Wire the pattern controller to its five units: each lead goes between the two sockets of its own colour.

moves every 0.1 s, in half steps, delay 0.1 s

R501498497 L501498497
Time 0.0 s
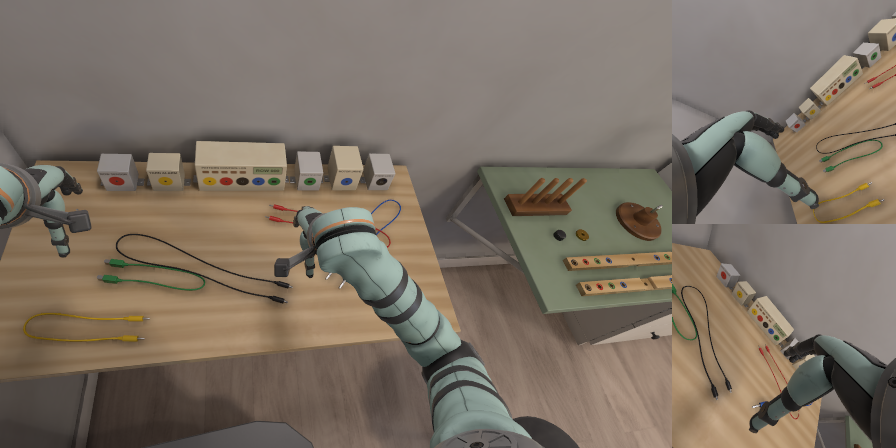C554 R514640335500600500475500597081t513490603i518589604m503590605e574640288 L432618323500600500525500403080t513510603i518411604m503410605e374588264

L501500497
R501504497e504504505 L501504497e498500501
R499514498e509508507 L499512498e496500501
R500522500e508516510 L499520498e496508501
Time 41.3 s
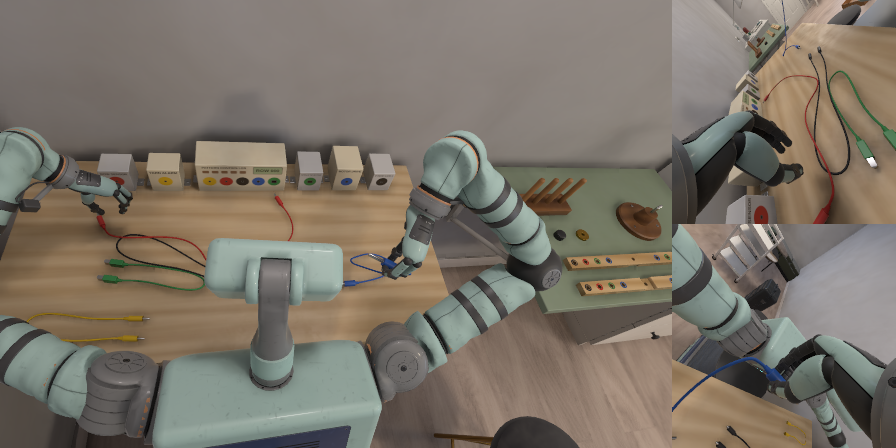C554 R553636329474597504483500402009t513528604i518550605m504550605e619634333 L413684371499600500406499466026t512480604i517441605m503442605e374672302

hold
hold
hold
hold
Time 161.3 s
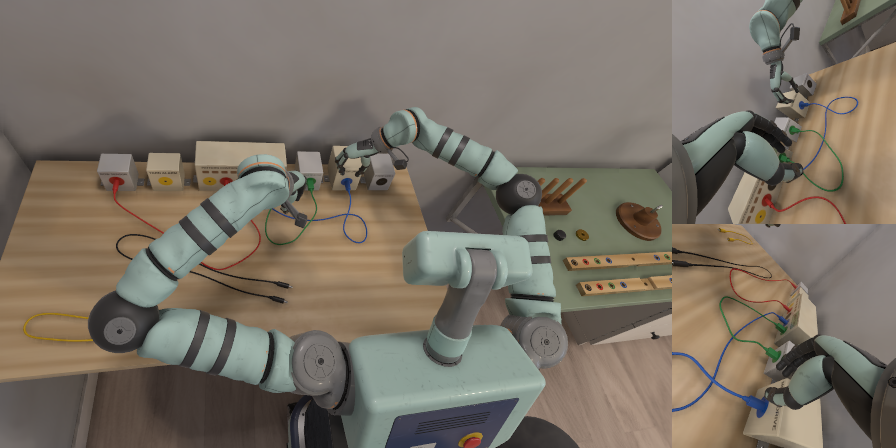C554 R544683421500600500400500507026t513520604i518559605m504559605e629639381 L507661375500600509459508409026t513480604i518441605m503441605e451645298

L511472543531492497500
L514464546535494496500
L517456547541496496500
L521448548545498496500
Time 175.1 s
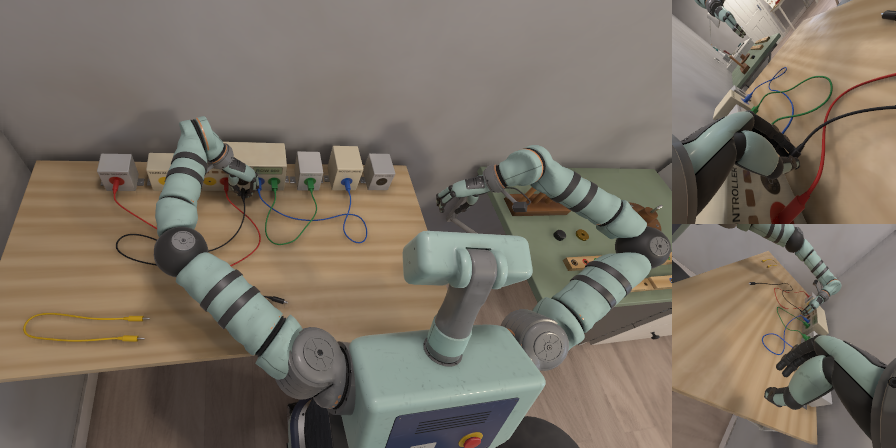C554 R605672392500600500400500507026t513520604i518559605m504559605e690636354 L476701407500600499400500490006t513471604i517452605m504453605e461658336

L499496509
L501496508
L500498506
L499498504501502502500
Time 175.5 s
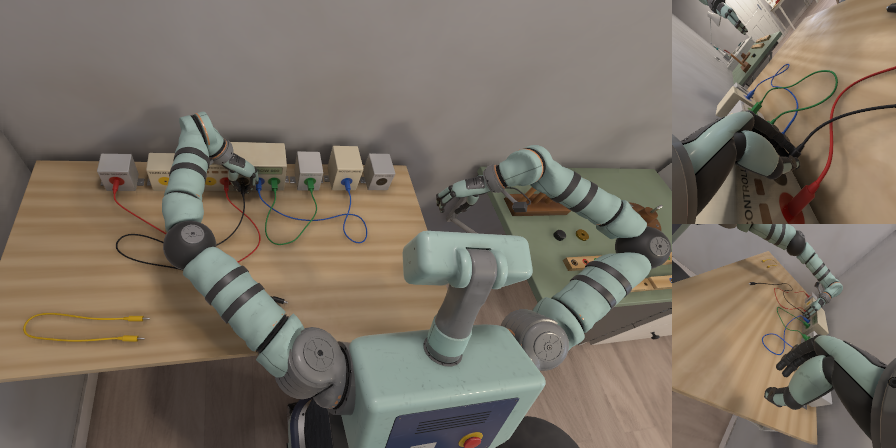C554 R605672392500600500400500507026t513520604i518559605m504559605e690636354 L476701410500600499401500490006t513471604i517452605m504453605e463658339

L499498504501508502500
L499498504500514500500
L501496504
L503496501
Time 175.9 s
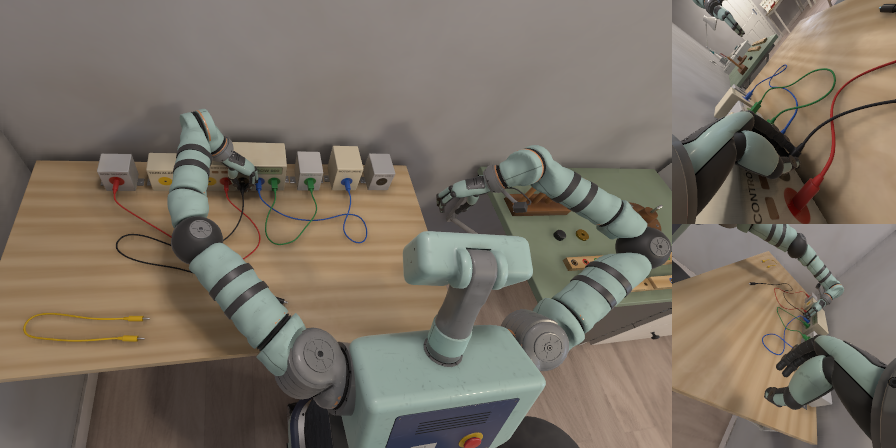C554 R605672392500600500400500507026t513520604i518559605m504559605e690636354 L475701411500600499400500496006t513471605i517452605m504453605e466659343

hold
hold
L501498502500508500500t499476490i499515493
L498500505500518500500
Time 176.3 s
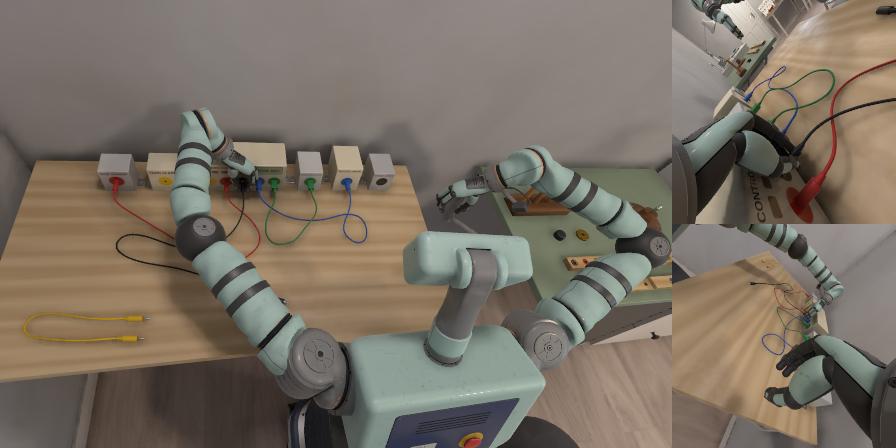C554 R605672392500600500400500507026t513520604i518559605m504559605e690636354 L475701412500600499400500497006t514471605i517452605m504453605e467659343

L496500508500520500500
L497500510501518502500t499477490i501517492
L499500509501514502500
L498500505502510499500t497478491m500509496
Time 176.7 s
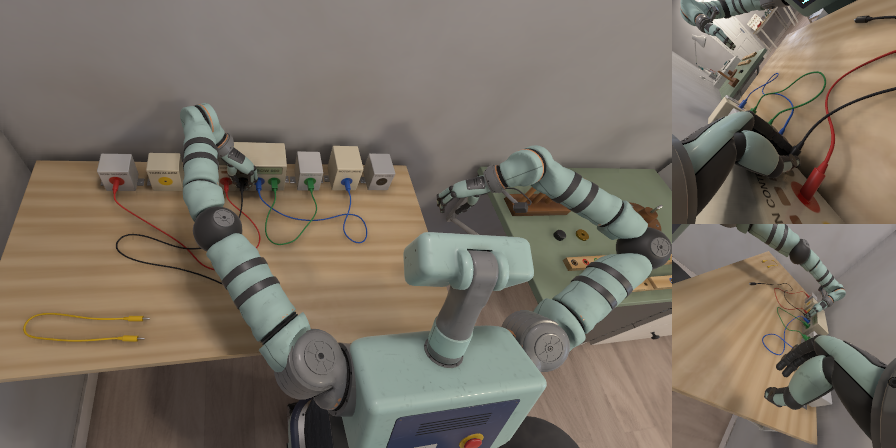C554 R606672392500600500400500507026t513520604i518559605m504559605e690636354 L475701413500600498401500510005t515470604i515451605m504453605e475660351

L499500503502506499500t500477489i501516493
hold
hold
hold
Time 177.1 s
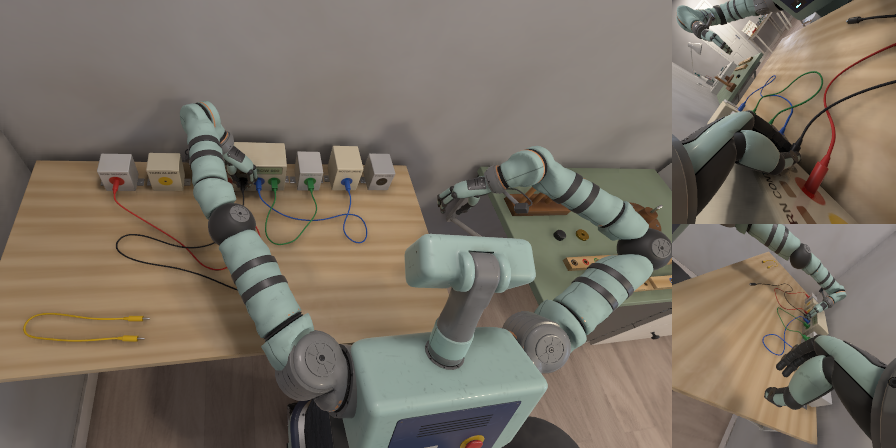C554 R606672392500600500400500507026t513520604i518559605m504559605e690636354 L474700414500600500401500514004t519467604i515449606m504452606e479661355

Lt497485493i501514495m500508496
Lt498495498i501505499m500503499
Lt499501500i500499500m500499500
Lt498502500
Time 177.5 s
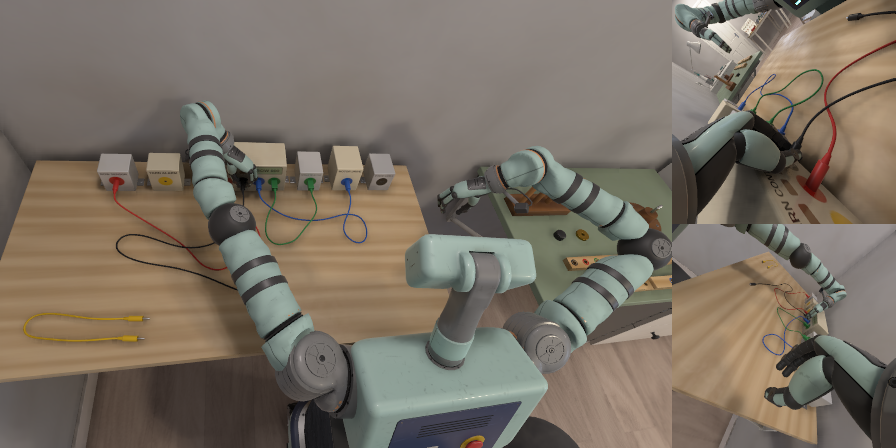C554 R606672392499600500400499507026t513520604i518559605m504559605e690636354 L474700415499600502401499514004t521466604i515448606m504451606e479661355

Lt497504500i499499499m500499499
L504502494493504498500t496505500i499499499m500498499
Lt494510500i500496499m500494499
Lt491515501i501495499m499494499
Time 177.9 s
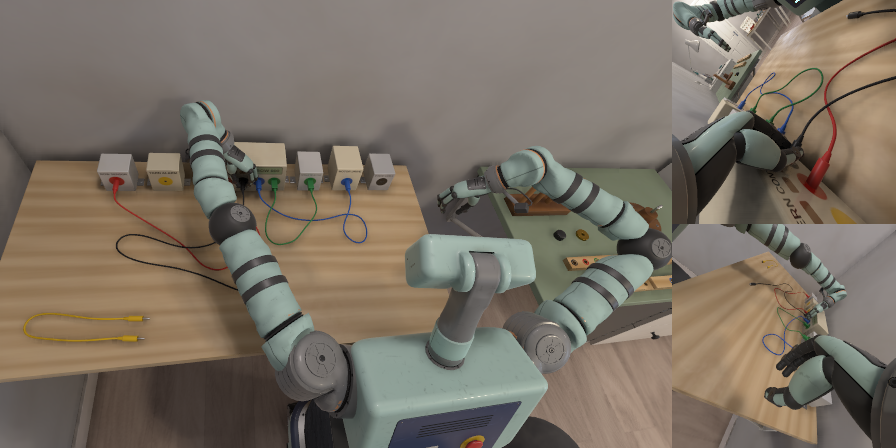C554 R606672392500600500400499507026t513520604i518559605m504559605e690636354 L474700415498600502401498513005t525465603i515445606m505448606e480661355

Lt489518502i501498500
L497504503500500500500t481516502i501504500m499499500
Lt479516501m499501500
Lt477516501i501504500m496505500
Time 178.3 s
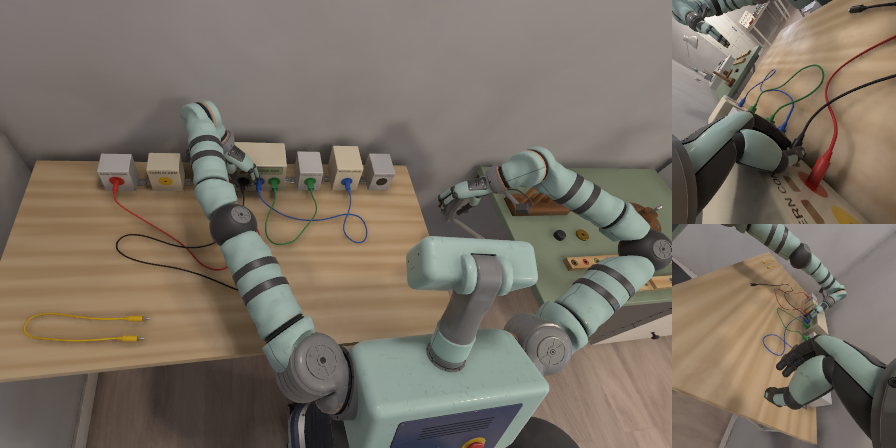C554 R606671391499600501400499507026t513520604i518559605m504559605e690636354 L473700416496600506401495510013t526467603i516443605m507441605e478661354

L506508498t479515500i500507500m495510499
Lt480514500i500508499m495511498
L496510512503498501500t479513499i500508499m497512497
Lt477513498i500508498m496513496
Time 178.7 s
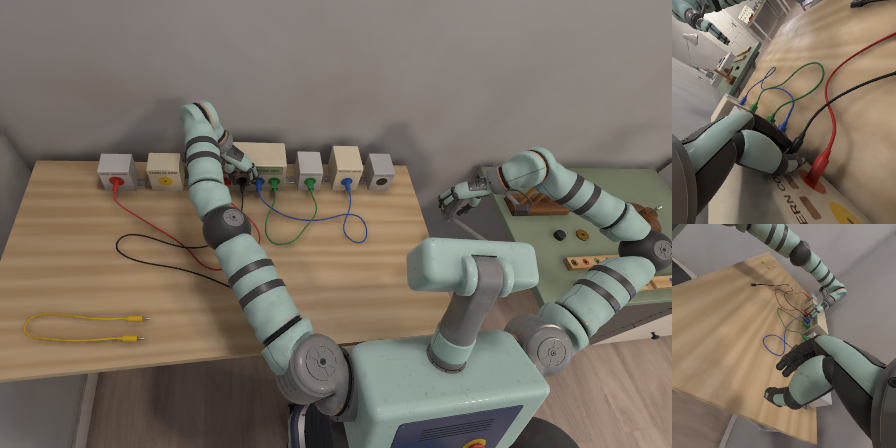C554 R606672391499600501400499507026t513520604i518559605m504559605e689636354 L473700416496600507401495509019t521473604i517443607m507440607e477661353

L495510510t479512498i500509498m494515495
L496508512500500500500i500510497m495517494
Lt480511499m496518494
Li500510497m496518493
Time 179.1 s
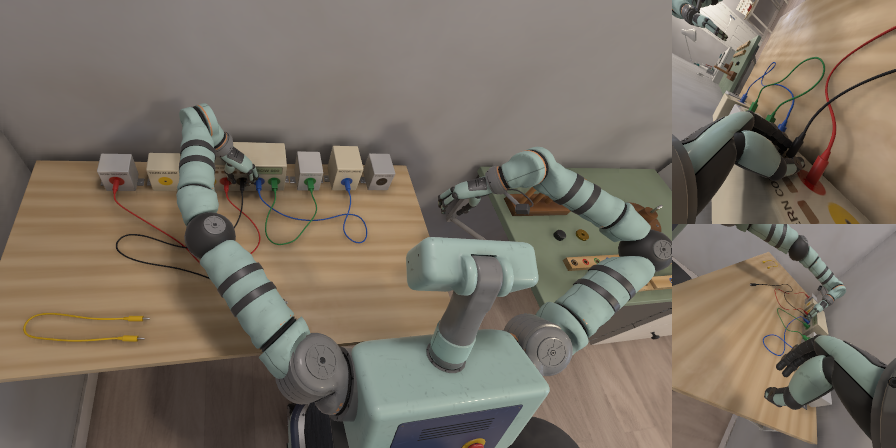C554 R606672391499600500400499507026t513520604i518559605m504559605e690636354 L473700415494599513400493506021t517476604i517444606m507440607e469659346

L496504508500500500500t482508499m497519492
Lm497520492
L493504511t484505498i500508497m499519491
L493504511500496500500t492498499i500507498m499513495
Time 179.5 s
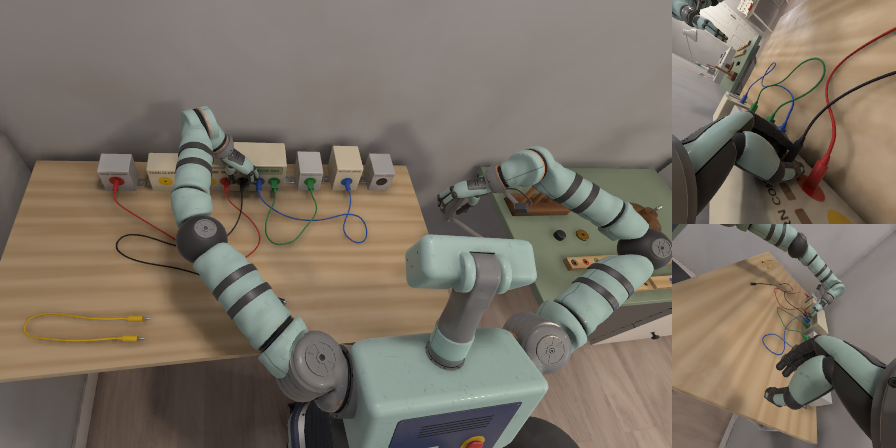C554 R606672392499600500400499507026t513520604i518559605m504559605e690636354 L474700415495599512400494506022t514480605i517447605m504443607e467659344

L492504507499486498500t498485496i500509497m500510495
L494506502496472495500t501475492i500513495m500512495
L495508493491458493500t502476491i500514494
L497508486488448491500t503485494
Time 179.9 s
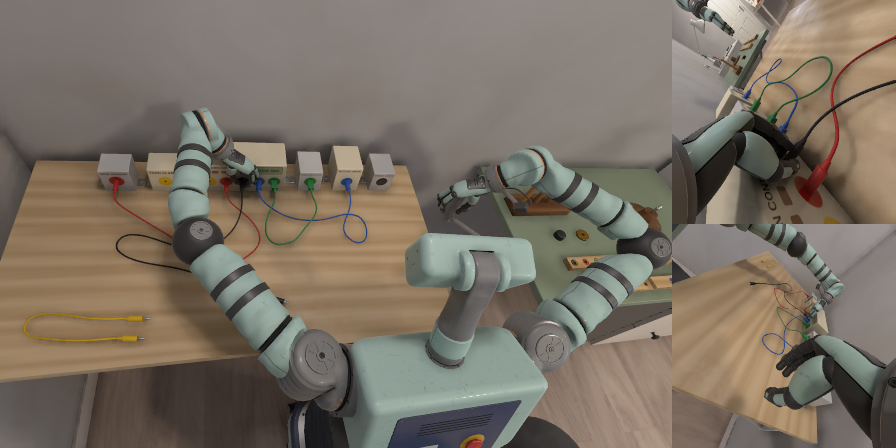C554 R606672392499600500400499507026t513520604i518559605m504559605e690636354 L474700414495599509400496495009t512469602i517450604m505445606e465659341

L498508484488452491500t504487496i499511496m499508497
L500508483491462493500t506492498i499507498m499504499
L497508486494476496500t510495499i500505498m499503499
Lt511500501i501501500m499501500
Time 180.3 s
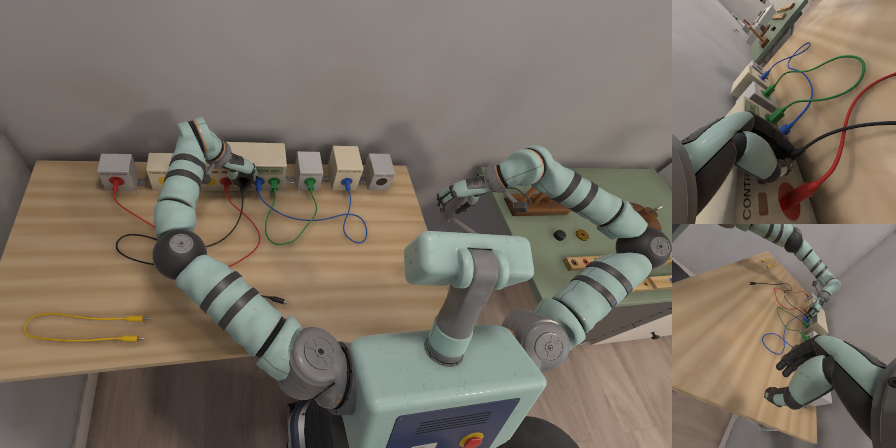C554 R606672392500600500400500507026t513520604i518559605m504559605e690636354 L475701412499600501407500464005t506468601i517453604m504448604e459659333

Lt510501501i500501500
hold
Lt504497499i500503499
Lt502495499i500505499
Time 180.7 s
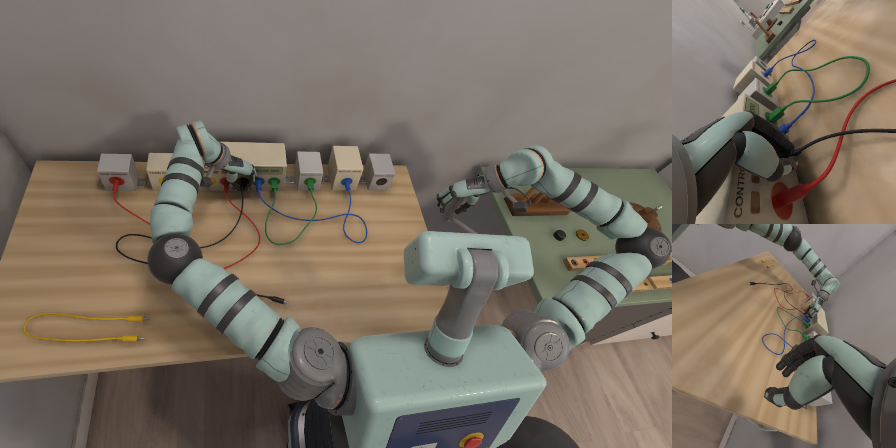C554 R606672392500600500400500507026t513520604i518559605m504559605e690636354 L475701411500600500408500460010t513471603i517450605m504446605e458659332

Lt502494498i500505498m500504499
Lt502493498i500507498m500505499
L497504499t502491498i499508498m500506499
L496504501t502491497i499508497
L495504504t502489496i499509497m500506498
L495504508t502488496m500506498
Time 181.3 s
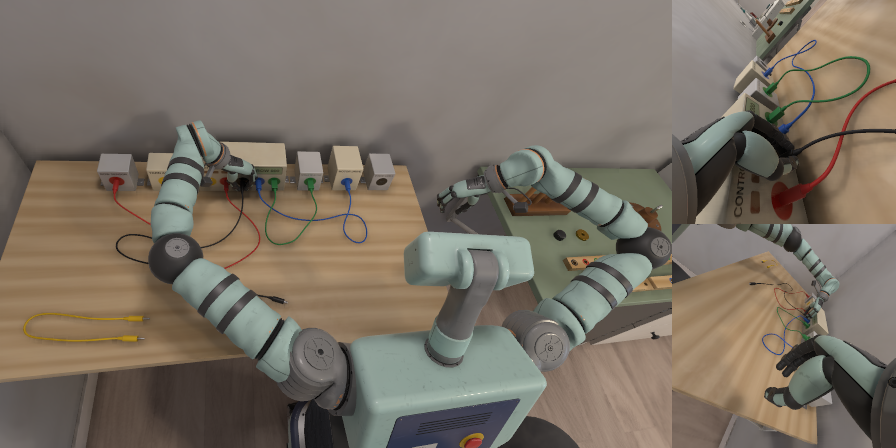C554 R606672392500600500400500507026t513520604i518559605m504559605e690636354 L475701411500600500408500460009t513470603i517451605m504447606e458659332

L494504513t502487495i500510496
L495504515
L493504517t500486495i499511496m499508497
L493504517
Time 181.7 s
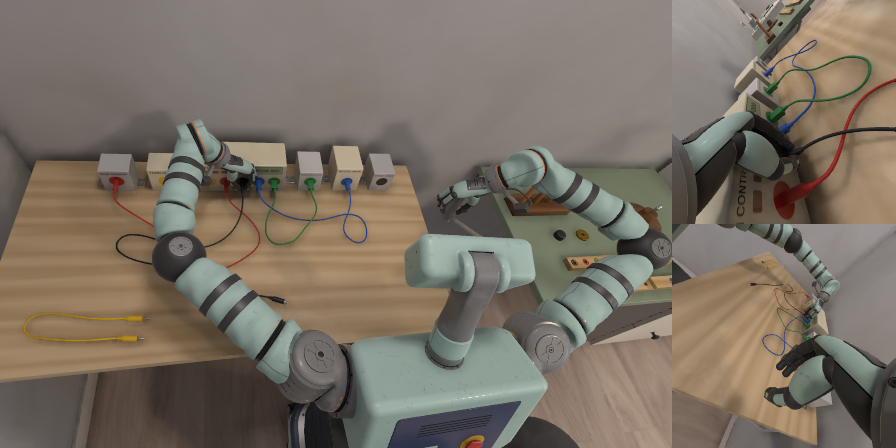C554 R606672391500600500400500507026t513520604i518559605m504559605e690636354 L474701412500600500408500461008t515470603i518451605m505447606e459660334

L492504518
hold
hold
L493504515t499486495
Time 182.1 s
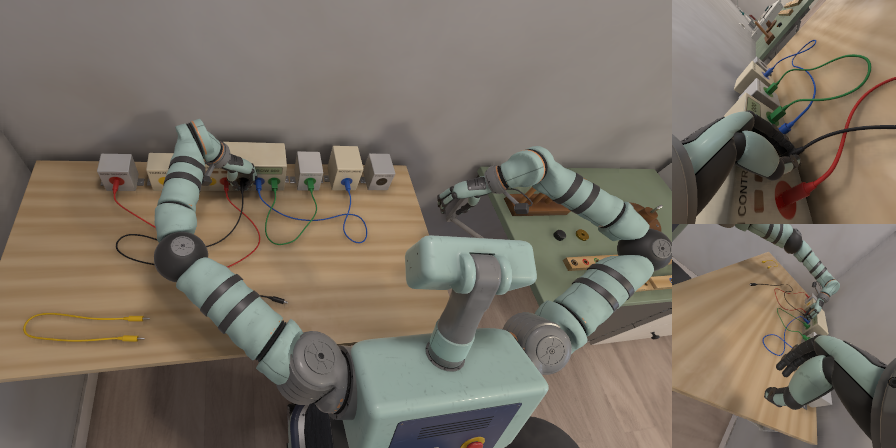C554 R606672391500600500400499507026t513520604i518559605m504559605e690636354 L474701412500600501408501462008t516470603i517451605m506448606e460660335

L495504504t499493498i500505498m499503499
L497504492t499500500i500499500m500499500
L498502490t500501500
L500496487t501502500i500498500m500499500
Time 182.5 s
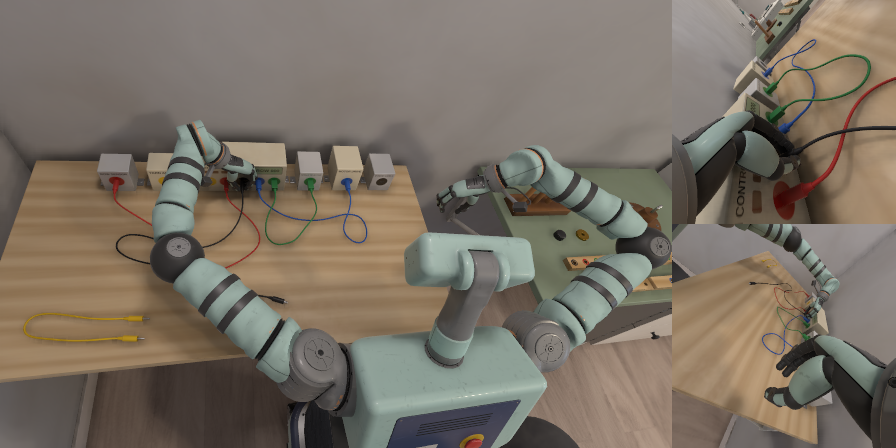C554 R606672393500600500400500507026t513520604i518559605m504559605e690636354 L474702412500600501408500461011t515472604i517450605m506447606e459660333

L500474487t501502500i500498500m500498500
L504452492t501503500i500497500m500497500
L508436497t499505500i500494500m499495499
L513432502t498505500m499497499
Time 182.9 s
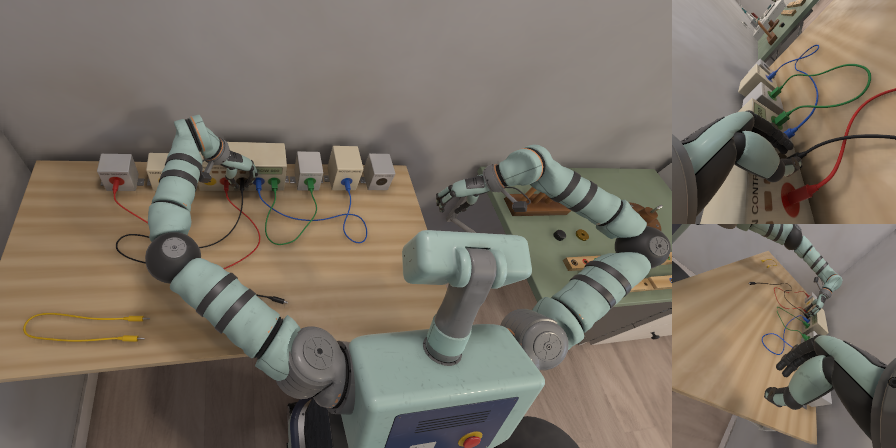C554 R605672392500600500400500507026t513520604i518559605m504559605e690636354 L474695411500600500409500460016t516474604i517447605m506444606e458657331

L514444503t497504501m498498500
L514460503t498503501i500498500
L509474501m499500500
L504488499
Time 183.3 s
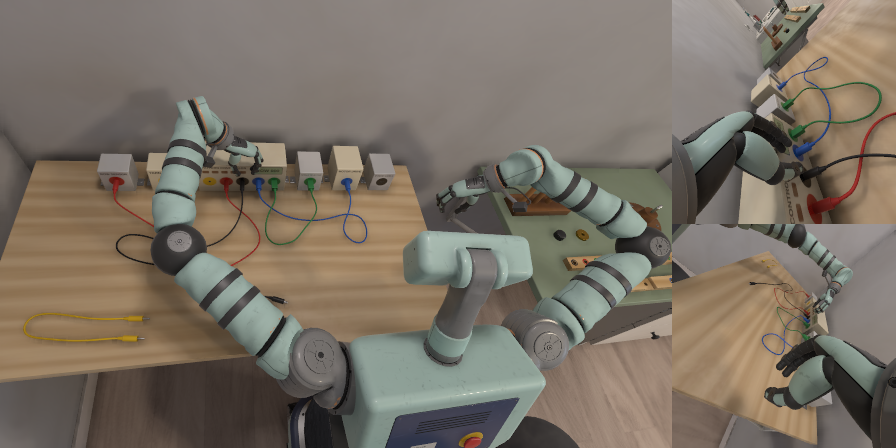C554 R605672392500600500400500507026t513520604i518559605m504559605e690636354 L477684412500600500409500460025t513479604i517442605m504441606e460653333

L501494497
hold
hold
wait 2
L505500485500508500500
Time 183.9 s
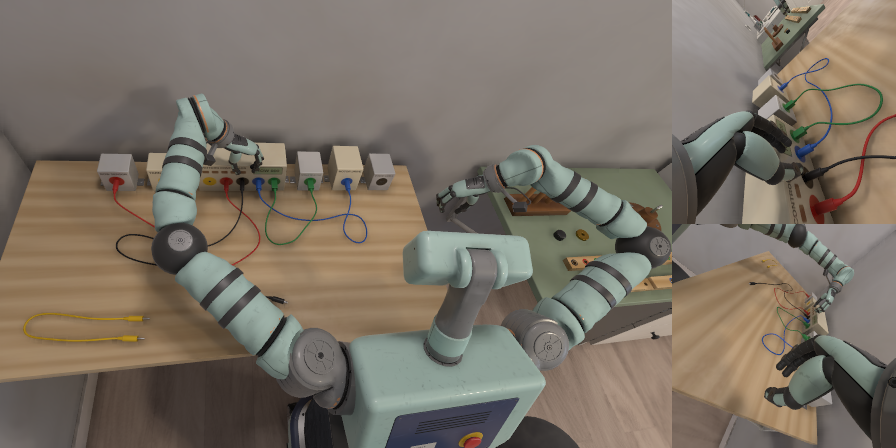C554 R605672392500600500400500507026t513520604i518559605m504559605e690636354 L477684412500600500409500459026t513480605i517442605m504441605e461652333

L511500473500518500500
L519500457502530499500
L525502444500542500500
L524502438500548500500
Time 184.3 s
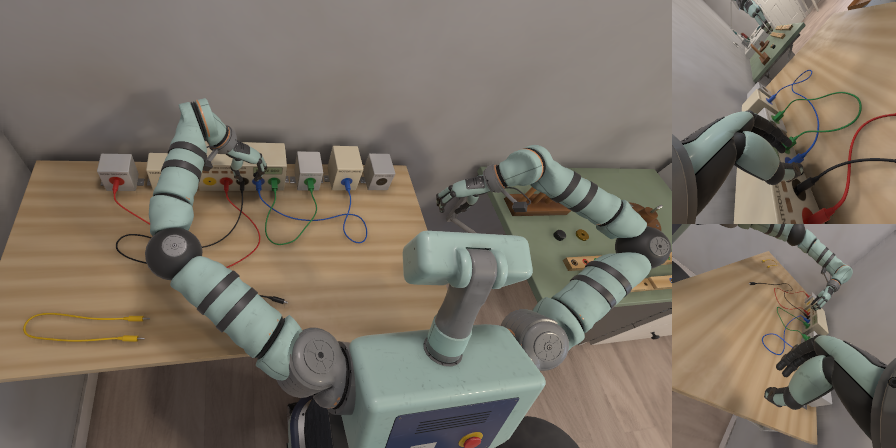C554 R605672392500600500400500507026t513520604i518559605m504559605e690636354 L480684405500600500403500476026t513480605i517442605m504441605e459652331

L524502438500552500500
L523504441498552501500
L524502442498552501500
L525502444500552500500
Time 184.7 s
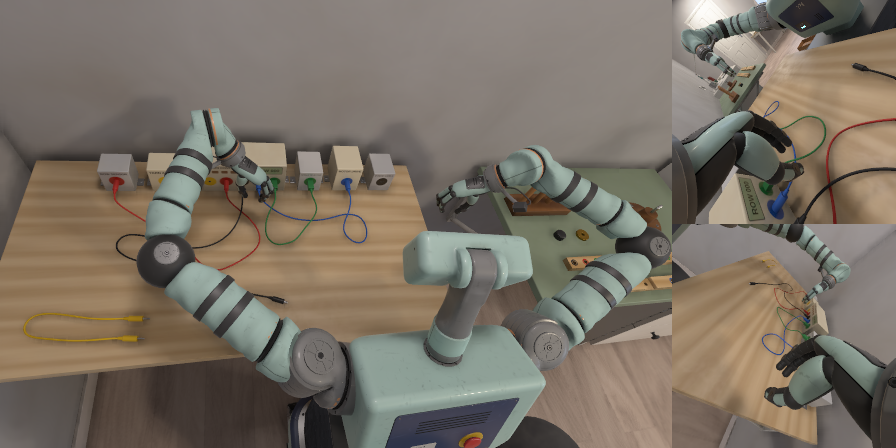C554 R605672392500600500400500507026t513520604i518559605m504559605e690636354 L485686392499600501401499515026t513480605i517442605m504441605e457652327

L525502444500554500500
L522502443498554501500
L523502445498552501500e503488497
L523502445497552499500e504486501
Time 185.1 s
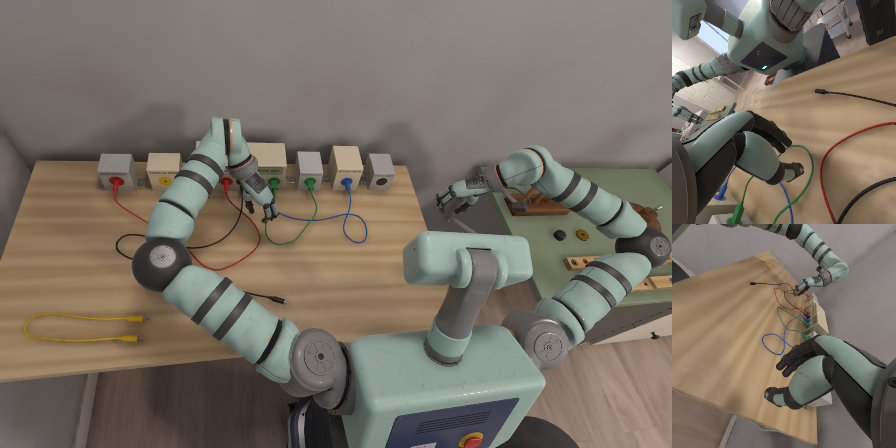C554 R605672392500600500400500507026t513520604i518559605m504559605e690636354 L490687380499600501415499553026t513480605i517442605m504441605e456650324

L523502445497552499500
L523502445500552500500
L523502445500552500500
L523504445498552501500
